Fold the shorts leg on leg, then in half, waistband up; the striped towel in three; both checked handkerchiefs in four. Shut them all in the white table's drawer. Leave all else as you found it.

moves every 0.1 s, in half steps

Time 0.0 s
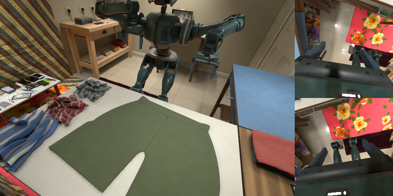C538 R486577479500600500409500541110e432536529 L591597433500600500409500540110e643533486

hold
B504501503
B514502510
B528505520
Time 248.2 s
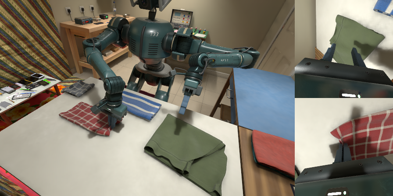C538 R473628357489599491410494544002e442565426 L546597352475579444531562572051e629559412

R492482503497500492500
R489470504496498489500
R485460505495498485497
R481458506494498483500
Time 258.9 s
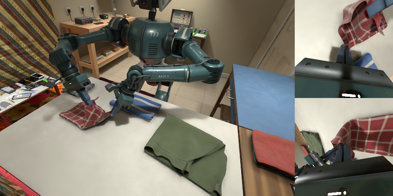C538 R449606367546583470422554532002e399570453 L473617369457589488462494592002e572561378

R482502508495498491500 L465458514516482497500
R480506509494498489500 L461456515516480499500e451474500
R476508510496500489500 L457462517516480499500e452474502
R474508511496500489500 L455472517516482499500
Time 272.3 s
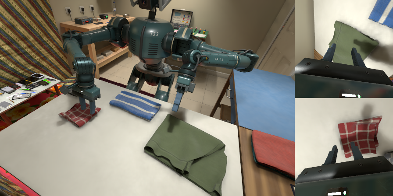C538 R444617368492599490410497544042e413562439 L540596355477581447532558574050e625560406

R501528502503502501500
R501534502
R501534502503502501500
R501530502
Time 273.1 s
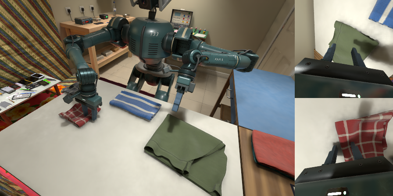C538 R445627369491599492411495545042e414567439 L540596355477581447532558574050e625560406

hold
R500502500
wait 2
R499504503500500500495
R497504503
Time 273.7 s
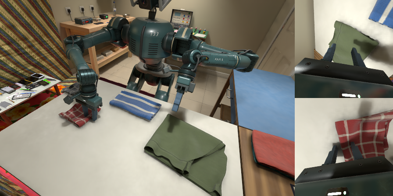C538 R445628369491599492411495545038e414567439 L540596355477581447532558574050e624560406

R495504504501500502496
R494504502
R494504502503500501496
hold
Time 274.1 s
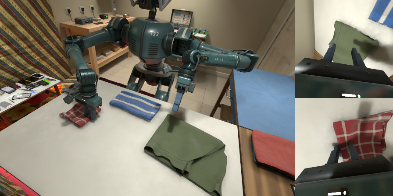C538 R444628369490599493411494545030e414567439 L540596355477581447532558574050e625560406

R494504502501502502496
R492504503
R492504503501500504496
R492504503
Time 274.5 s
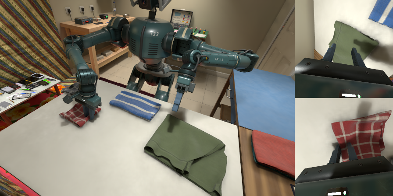C538 R443628370489599493411493545023e414567439 L540596355477581447532558574050e625560406

R494504502503500503496
R493504504503502503500
R491504505502502506496
R489506504503500508500
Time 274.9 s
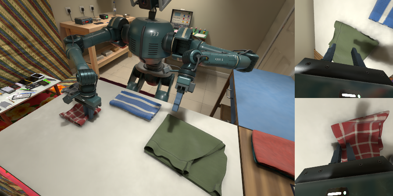C538 R443628370487599495412491546016e414567439 L540596355477581447532558574050e625560406

R491506503502500506496
R492506503
R492506503503500501496
hold
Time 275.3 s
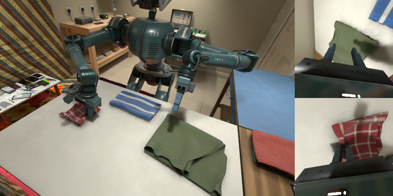C538 R442628370485599495412489545012e415566438 L540596355477581447532558574050e625560406

hold
hold
R496506501501502502497
hold
hold
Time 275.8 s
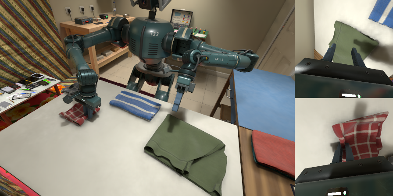C538 R442628370485599496412489546011e415566438 L540596355477581447532558574050e624560406

R496502501501500502500
R498498501501500504500
R500488500503500508497
R504478501506502511500
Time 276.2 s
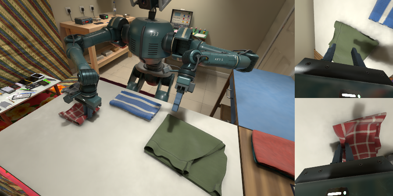C538 R442626371482598497412485546011e415566438 L540596355477581447532558574050e624560406

R505468503507502515500
R505462503508502516500
R502456506508502516500
R501452508508502518500
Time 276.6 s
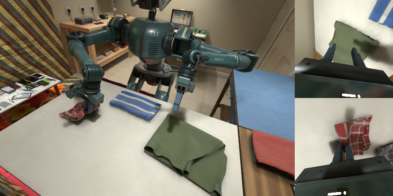C538 R442618372471596503415473546011e420561434 L540596355477581447532558574050e624560406

R499450511508502518500
R498450513508502518500
R496450518508502518500e517462494
R493450522508502518500e515450499
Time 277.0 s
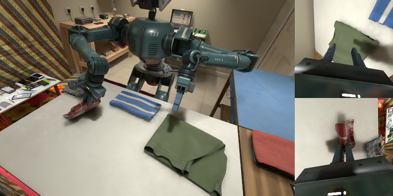C538 R442609374460591508420461545011e424554433 L540596355477581447532558574050e624560406

R491452524506502519500e510446505
R490454527506502517500e510448505
R489458529507504515500e508446510
R488458534506504513500e503448514
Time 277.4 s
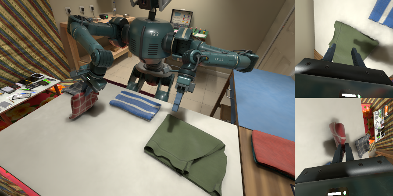C538 R440598380449585514427448544011e426543434 L540596355477581447532558574050e624560406

R488462538503504509500e494450519
R485464543503504508500e488448527
R484466546502504506500e489448529
R484470546502504506500e489450531
